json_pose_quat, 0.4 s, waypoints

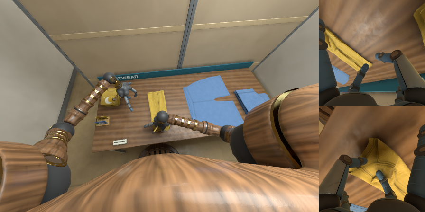R 378 -71 31, 12 -1 -99, 99 0 12, 45, tips 0 -32 179, 146 0 157, 0 32 179, -144 0 159. L 652 156 130, 0 -34 -94, 0 94 -34, 35, tips 0 27 179, 146 0 157, 0 -27 179, -145 0 158. Base. Camera 98 -9 969, 44 -7 -89, -16 -99 0
{"right": {"position": [0.378, -0.071, 0.031], "rotation": [0.045, 0.707, 0.704, 0.042], "gripper": 0.045, "thumb": [0.000, -0.032, 0.179], "index": [0.146, 0.000, 0.157], "middle": [0.000, 0.032, 0.179], "ring": [-0.144, 0.000, 0.159]}, "left": {"position": [0.652, 0.156, 0.130], "rotation": [0.000, 0.000, 0.985, -0.171], "gripper": 0.035, "thumb": [0.000, 0.027, 0.179], "index": [0.146, 0.000, 0.157], "middle": [0.000, -0.027, 0.179], "ring": [-0.145, 0.000, 0.158]}, "base": [0.000, 0.000, 0.000]}

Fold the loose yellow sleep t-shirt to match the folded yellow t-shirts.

{"right": {"position": [0.372, -0.072, 0.030], "ring": [-0.146, 0.000, 0.158]}, "left": {"position": [0.653, 0.156, 0.129], "rotation": [0.000, 0.000, 0.986, -0.167], "thumb": [0.000, 0.026, 0.179], "index": [0.145, 0.000, 0.157], "ring": [-0.146, 0.000, 0.158]}}
